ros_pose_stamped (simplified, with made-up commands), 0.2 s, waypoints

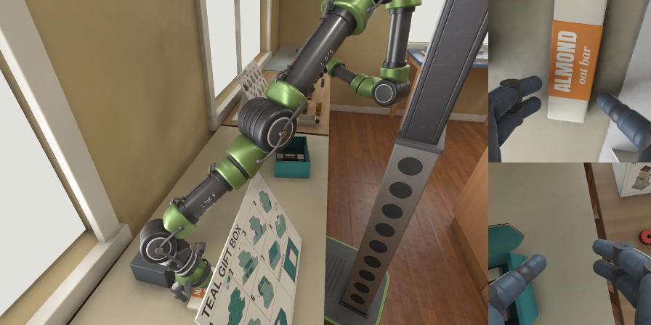R 436 -221 1053, 55 14 -82, 26 -97 0, 46, tips 0 -32 145, 12 31 146, -12 31 147. L 245 692 873, 8 -3 -100, -93 -37 -6, 55, tips 0 36 145, 12 -35 147, -12 -36 147. Base. Camera -80 925 1554, 47 -67 -57, -83 -56 -3
right_pose: {position: {x: 0.4355, y: -0.2214, z: 1.0525}, orientation: {x: -0.946, y: -0.125, z: -0.297, w: 0.037}}
right_gripper: {position: 0.0459}
right_thumb: {thumb_x: 0.0000, thumb_y: -0.0321, thumb_z: 0.1455}
right_index: {index_x: 0.0115, index_y: 0.0309, index_z: 0.1465}
right_middle: {middle_x: -0.0115, middle_y: 0.0309, middle_z: 0.1466}
left_pose: {position: {x: 0.2450, y: 0.6918, z: 0.8728}, orientation: {x: -0.827, y: 0.561, z: -0.041, w: 0.010}}
left_gripper: {position: 0.0546}
left_thumb: {thumb_x: 0.0000, thumb_y: 0.0361, thumb_z: 0.1455}
left_index: {index_x: 0.0115, index_y: -0.0354, index_z: 0.1468}
left_middle: {middle_x: -0.0115, middle_y: -0.0358, middle_z: 0.1467}
base: {forward: 0.0000, left: 0.0000, turn_left: 0.000}

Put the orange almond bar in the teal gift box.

right_pose: {position: {x: 0.4358, y: -0.2213, z: 1.0524}, orientation: {x: -0.946, y: -0.125, z: -0.297, w: 0.037}}
right_thumb: {thumb_x: 0.0000, thumb_y: -0.0319, thumb_z: 0.1455}
right_index: {index_x: 0.0115, index_y: 0.0305, index_z: 0.1465}
right_middle: {middle_x: -0.0115, middle_y: 0.0304, middle_z: 0.1468}
left_pose: {position: {x: 0.2466, y: 0.6894, z: 0.8700}, orientation: {x: -0.823, y: 0.566, z: -0.041, w: 0.009}}
left_gripper: {position: 0.0470}
left_thumb: {thumb_x: 0.0000, thumb_y: 0.0316, thumb_z: 0.1455}
left_index: {index_x: 0.0115, index_y: -0.0309, index_z: 0.1468}
left_middle: {middle_x: -0.0115, middle_y: -0.0313, middle_z: 0.1467}
base: {forward: 0.0001, left: 0.0001, turn_left: 0.000}
